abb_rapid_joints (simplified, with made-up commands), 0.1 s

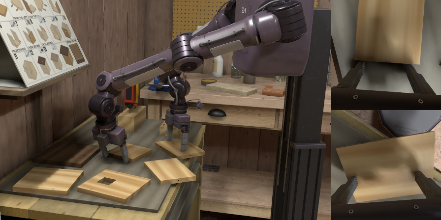R joints 49 43 -85 113 -77 -38 137, 317 -131 40, 3 1 -100, -30 95 0, 109. L joints 71 -17 -132 15 -57 46 9, 546 -34 30, -22 -25 -94, -77 63 1, 80. Torso joints 839. Base. Camera 569 1449 595, -13 -96 -26, -99 12 2
T_ROB_R: MoveAbsJ [49.1,42.9,-85.5,113.4,-76.7,-38.0,136.9], v10, fine, tool0;
T_ROB_R: g_MoveTo 109.2;
T_ROB_L: MoveAbsJ [70.6,-17.4,-131.5,14.9,-56.8,46.0,9.3], v10, fine, tool0;
T_ROB_L: g_MoveTo 80.0;
Set_torso [839.2];
Set_base [0.0,0.0,0.0];

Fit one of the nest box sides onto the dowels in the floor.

T_ROB_R: MoveAbsJ [48.9,41.7,-88.1,113.1,-75.0,-39.4,141.3], v150, fine, tool0;
T_ROB_R: g_MoveTo 110.0;
T_ROB_L: MoveAbsJ [70.5,-17.5,-132.4,14.8,-56.2,46.7,9.9], v40, fine, tool0;
Set_base [0.2,-0.1,0.0];
